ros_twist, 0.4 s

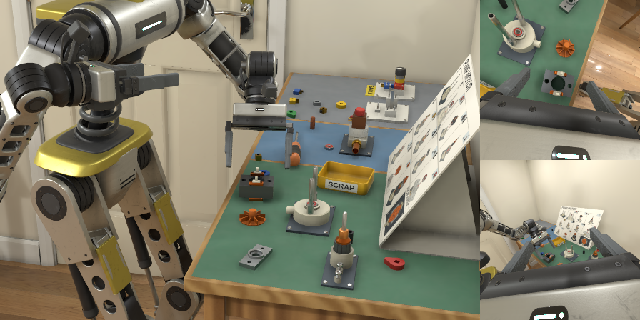R 295 -292 349, 51 86 -7, 85 -50 14, 110. L 353 8 78, 22 -53 -82, -92 -38 0, 110. Base. Camera 944 -1324 753, -39 82 -42, 90 43 1

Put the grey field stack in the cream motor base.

right_twist: {linear: {x: 0.000, y: 0.000, z: 0.000}, angular: {x: 0.00, y: 0.00, z: 0.00}}
right_gripper: {position: 0.110}
left_twist: {linear: {x: -0.004, y: 0.002, z: -0.056}, angular: {x: 0.02, y: -0.01, z: -0.04}}
left_gripper: {position: 0.084}
cmd_vel: {linear: {x: 0.000, y: 0.000}, angular: {z: 0.000}}
